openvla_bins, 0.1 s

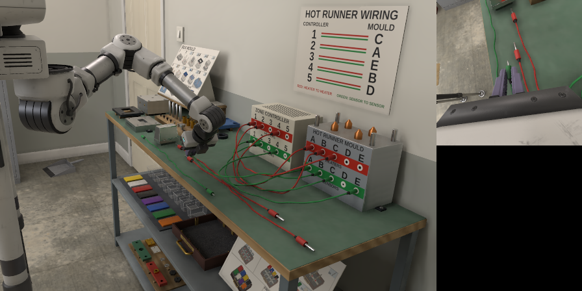R -95 23 1300, -34 45 83, 89 -12 43, 11. Base. Camera 505, 3 -95 -32

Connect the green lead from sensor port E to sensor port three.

134 116 124 129 140 133 1 128 128 128
